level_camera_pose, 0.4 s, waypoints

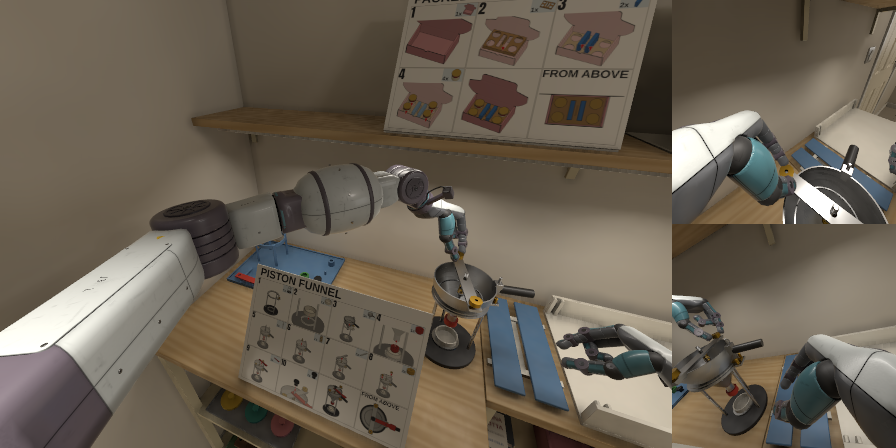R 492 521 330, -68 65 34, 46 0 89, 10, tips 21 37 153, 23 80 154, 8 54 93. L 325 430 565, 32 89 -34, -71 -1 -70, 9, tips 23 -36 153, 24 -76 155, 9 -55 79. Base. Camera 696, 0 52 85, 100 0 0
R623630333432565534546500589010t500500500i500500500m500500500 L581607391532589466429499430009t500500500i500500500m500500500 B500500500

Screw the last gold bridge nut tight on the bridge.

R623630332432565534546500589010 L582607392516588456406500466000t499489498i501509497
